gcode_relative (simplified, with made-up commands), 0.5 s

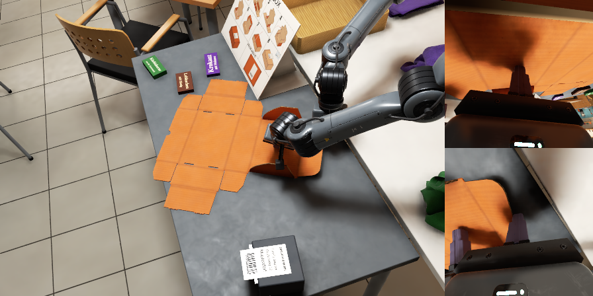R 330 41 35, 5 21 -98, -94 34 3, 0. L 477 12 19, 3 -46 -89, 90 -37 23, 0. Base. Camera 618 807 1052, 2 -62 -79, -99 11 -11

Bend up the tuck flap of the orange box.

T1 G91 G1 X48.1 Y-17.4 Z29.2 A-0.9 B-2.7 C0.2 S0.0
